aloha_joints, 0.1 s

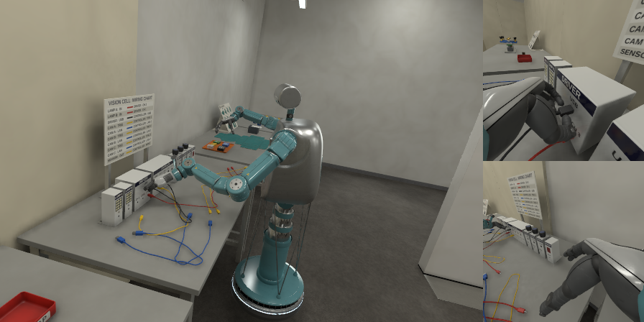R joints 72 68 -53 66 126 -78 -14, 517 -401 233, -23 63 -74, 94 35 0, 96, tips 15 -12 123, 21 106 124, 4 106 125. L joints 40 40 -33 88 -5 -72 128, 646 423 85, 73 -5 -68, -11 -99 -4, 13, tips 17 -27 106, 18 -67 108, 6 -44 68. Torso joints 298. Base. Camera 22 1563 694, 16 -94 -31, -97 -22 14
[0.701, 0.695, -0.577, 1.529, -0.087, -1.260, 2.236, 0.14, 0.017, -0.027, 0.106, 0.018, -0.067, 0.108, 0.006, -0.044, 0.068, 1.258, 1.189, -0.918, 1.150, 2.194, -1.358, -0.240, 1.00, 0.015, -0.012, 0.123, 0.021, 0.106, 0.124, 0.004, 0.106, 0.125, 0.298, 0.000, 0.000, 0.000]

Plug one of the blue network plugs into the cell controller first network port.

[0.691, 0.709, -0.567, 1.567, -0.077, -1.283, 2.231, 0.14, 0.017, -0.027, 0.106, 0.017, -0.066, 0.108, 0.006, -0.044, 0.073, 1.258, 1.190, -0.918, 1.151, 2.194, -1.357, -0.240, 1.00, 0.015, -0.012, 0.123, 0.021, 0.106, 0.124, 0.004, 0.106, 0.125, 0.298, 0.000, 0.000, 0.000]
